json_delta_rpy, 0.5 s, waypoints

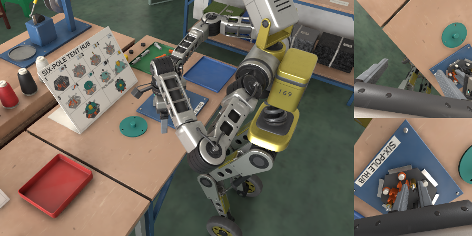R 370 126 62, 0 0 -100, 51 86 0, 23. L 271 377 240, 0 0 -100, 60 -80 0, 110. Base. Camera -110 1018 997, 32 -63 -71, -87 -48 4

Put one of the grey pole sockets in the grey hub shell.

{"right": {"position": {"x": 0.0, "y": 0.6, "z": 37.4}}, "left": {"position": {"x": -0.2, "y": 0.1, "z": 0.1}}}
